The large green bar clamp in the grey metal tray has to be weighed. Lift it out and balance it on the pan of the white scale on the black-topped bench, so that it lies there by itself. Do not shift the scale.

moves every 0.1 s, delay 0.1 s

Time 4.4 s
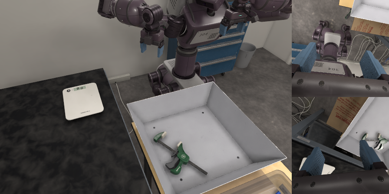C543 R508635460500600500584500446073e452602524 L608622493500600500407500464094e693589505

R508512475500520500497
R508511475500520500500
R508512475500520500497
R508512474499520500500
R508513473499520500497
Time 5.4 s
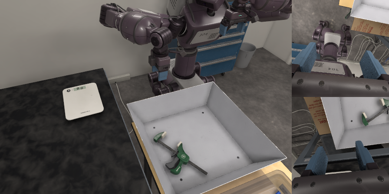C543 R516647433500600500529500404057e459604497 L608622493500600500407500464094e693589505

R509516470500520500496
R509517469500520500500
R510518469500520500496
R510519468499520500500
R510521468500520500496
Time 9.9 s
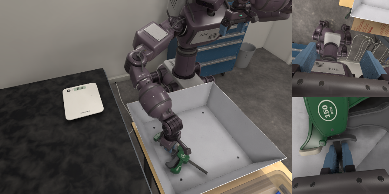C543 R528716385500600500436500423012e488639456 L608622493500600500407500464094e693589505

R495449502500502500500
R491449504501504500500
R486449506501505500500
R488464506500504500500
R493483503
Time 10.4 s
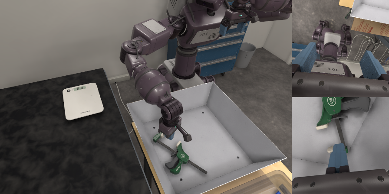C543 R524691386500600500432500427000e482627461 L608622493500600500407500464094e693589505

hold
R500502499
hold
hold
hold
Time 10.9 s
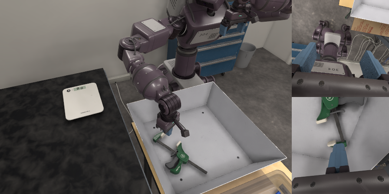C543 R523689387501600500431500427000e481627461 L608622493500600500407500464094e693589505

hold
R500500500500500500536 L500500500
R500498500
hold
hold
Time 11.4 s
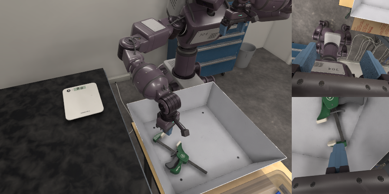C543 R523689387501600500431500427006e481627461 L608621493500600500407500464094e693589505

hold
hold
R500501500
R503509499500499500500
R505520497500497500500
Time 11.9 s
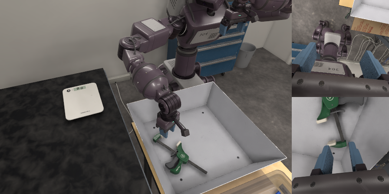C543 R523689387501600500431500427036e482628461 L608621493500600500407500464094e693589505

R508531496500496500500
R509537495500495500500 L500500499
R508540497500496500500
R506541497500497500500
R502540499
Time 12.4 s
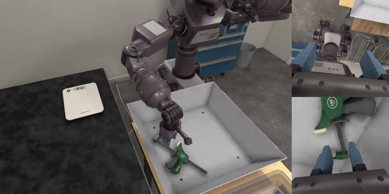C543 R527706385500600500437500423036e487636457 L608621493500600500407500464094e693589505

R501536499
R500528500
R501520500
R500510500
hold
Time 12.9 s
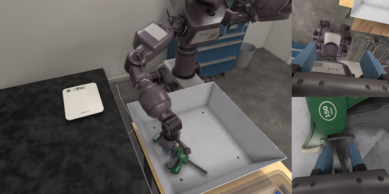C543 R527720385500600500437500422036e489643456 L608621493500600500407500464094e693589505

hold
R500500500500500500464
hold
hold
hold
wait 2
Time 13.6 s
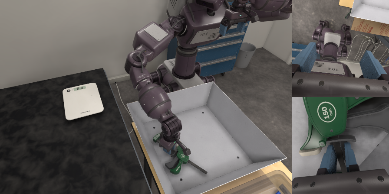C543 R527721385500600500437500422012e489643456 L608621493500600500407500464094e693589505

hold
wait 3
R500491500
R500481500
R500465500
R499454501
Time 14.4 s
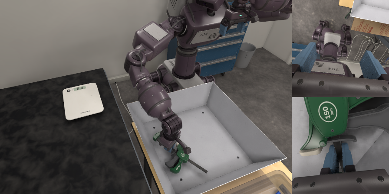C543 R527714385500600500437500422012e488640456 L608621493500600500407500464094e693589505

R495447502499502500500e489472507
R492447503500503500500e488472509
R486448506500505500500e485473512
R481450508500507500500
R474453511500508500500
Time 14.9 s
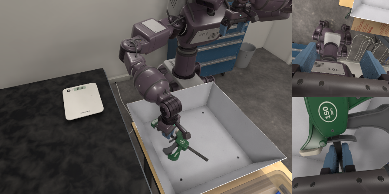C543 R522688387500600500432500427012e481627462 L608622493500600500407500464094e693589505

R470455513500509500500
R466460515500510500500
R465464515500510500500
R467471514500509500500
R474476511500507500500
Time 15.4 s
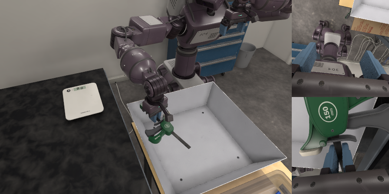C543 R506669394500600500421500439012e471617473 L608622493500600500407500464094e693589505

R485486506500505500500
hold
R499500500
R500500500
hold
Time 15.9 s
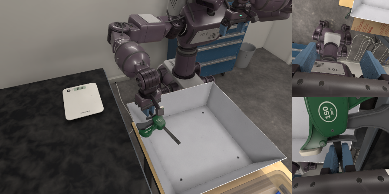C543 R502666396500600500418500442012e469615476 L608622493500600500407500464094e693589505

R495498503500502499500
R485497506500507499500
R473495511500512500500
R463493516499516500500
R456493520500519500500
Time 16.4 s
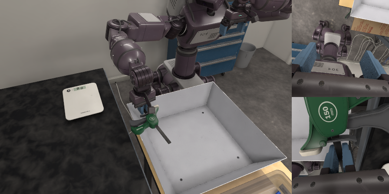C543 R493664400500600500411500455012e465612482 L608621493500600500407500464094e693589505

R450493521500520500500
R448494522500520500500
R447494522500519500500
R446495523500518500500
R445496523500518500500e491489527
